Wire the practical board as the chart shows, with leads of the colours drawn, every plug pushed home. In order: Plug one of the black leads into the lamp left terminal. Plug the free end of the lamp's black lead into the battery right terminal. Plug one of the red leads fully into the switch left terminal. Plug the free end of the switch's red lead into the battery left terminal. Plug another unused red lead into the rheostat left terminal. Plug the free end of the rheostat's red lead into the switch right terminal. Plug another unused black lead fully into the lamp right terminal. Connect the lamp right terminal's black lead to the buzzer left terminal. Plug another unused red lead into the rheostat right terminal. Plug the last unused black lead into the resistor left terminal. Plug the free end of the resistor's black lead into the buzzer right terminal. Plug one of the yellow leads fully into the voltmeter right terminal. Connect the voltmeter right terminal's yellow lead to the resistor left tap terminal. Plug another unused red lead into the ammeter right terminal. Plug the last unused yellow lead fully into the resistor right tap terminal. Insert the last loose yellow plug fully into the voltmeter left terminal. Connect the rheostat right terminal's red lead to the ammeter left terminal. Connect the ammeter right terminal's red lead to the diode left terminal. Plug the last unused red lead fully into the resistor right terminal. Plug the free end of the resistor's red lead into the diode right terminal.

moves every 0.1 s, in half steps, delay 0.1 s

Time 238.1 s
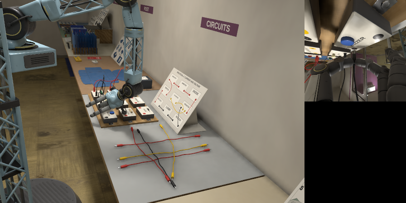C523 R438649588438561549438499422004t500483659i530595676m500510661r470594676e468493549

R499512502
R499508502
Rt500510493m500485490
R500504500t500512492m500482488
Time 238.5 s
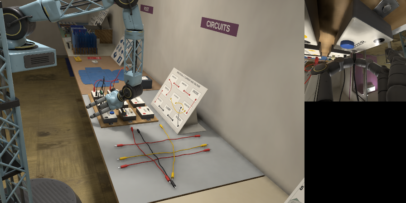C523 R438651588438561549438499422004t500483658i530595676m500510661r470594676e468494549

Rt500514491m500479486
Rt500515490m500477484
Rt500517489m500475482
Rm500474481
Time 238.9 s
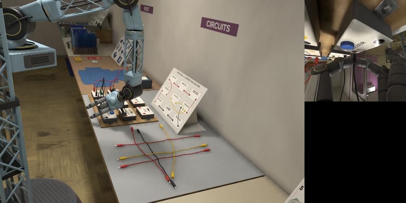C523 R438651588438561549438499422004t500483658i530595676m500510661r470594676e468495549

hold
R500504500
R499508502
R497512500
R497514500
R499516502
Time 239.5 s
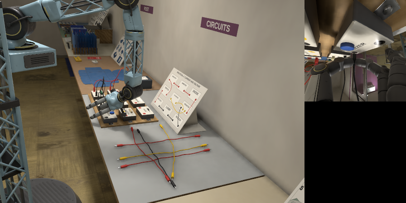C523 R438652588438561549438499422004t500483658i530595676m500510661r470594676e469496549

R499516502
R499514502
hold
hold
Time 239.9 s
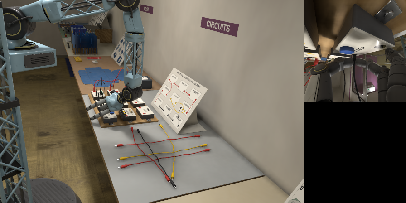C523 R438654588438561549438499422004t500483658i530595676m500510661r470594676e469497549

hold
hold
hold
hold
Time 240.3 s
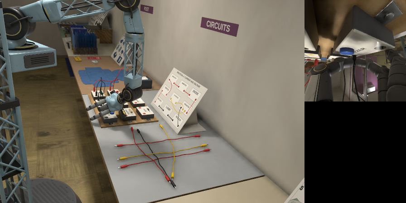C523 R438654588438561549438499422004t500483658i530595676m500510661r470594676e469498549

hold
Rt500516490m500476483
Rt500507496m500488494
Rt500499500m500499500
Rm500501500
Rt500499500
Rt500499500m500502500
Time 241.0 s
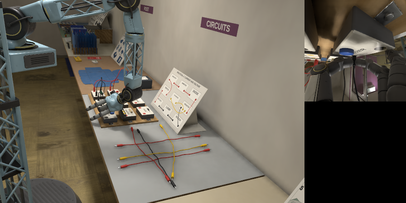C523 R438655588438561549438499422006t500482658i530595676m500511661r470594676e469498549

Rt500497500i500502499m500503500r500502499
R500498500t500494500i500507497m500507500r500507497
R503492497t500492500i500516491m500510499r500518490
R508486494t500491500i500517490m500511499r500520489
R515478489t500490500i500516490m500511499r500519487
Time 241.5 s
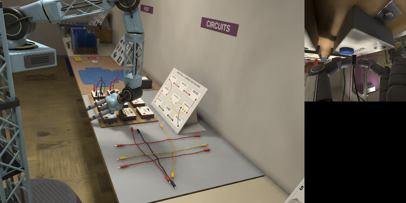C523 R439653587438561549438499422022t500475658i530608669m500520660r470610668e469497549

R520470485t500489500i500514490m500511500r500513490
R524462483498500499500t500488504i500511492m500512500r500509493
R524458483497500495500t500488509i500507494m500512506
R519458492495500488500t500488513m500512511
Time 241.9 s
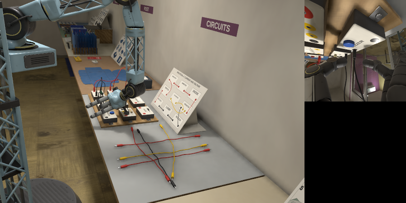C523 R443646584439563548438499422049t500462662i530623659m500534662r470624658e466489548

R512462502491502482500t500489514i500502498m500510514r500500499
R503466515488502474500t500490510m500510512
R497468526483502468500t500490505m500510507r500501499
R493468531479502462500t500490501m500510503e441406527
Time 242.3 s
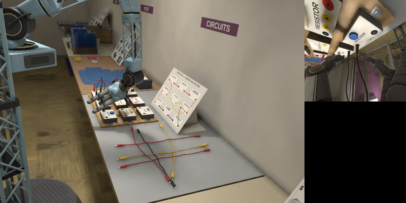C523 R445639587452577543437504423077t500448676i530624657m500549677r470624657e458472552

R492470532479504462500t500489500m500511501e441414524
R491470529479504462500t500492499m500509500
R490472531479504462500t500495500
R489472532479504462500t500499500
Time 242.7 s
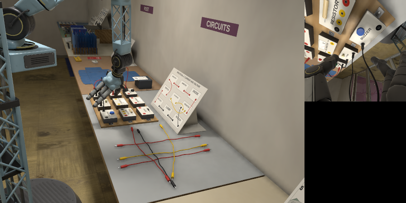C523 R444633593477592531436510424099t500437676i530624657m500559678r470625657e446456557

R490472528481502463500
R491466526483502468500
R492456525486502473500
R495454522491502480500
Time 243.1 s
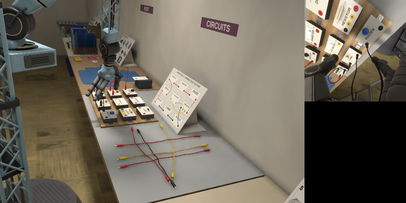C523 R443626598500598519438515423100t500437676i530625657m500560678r470625657e440448553

R496456517496502489500
R498460512497502495500
R497460510
R498468509498500499500
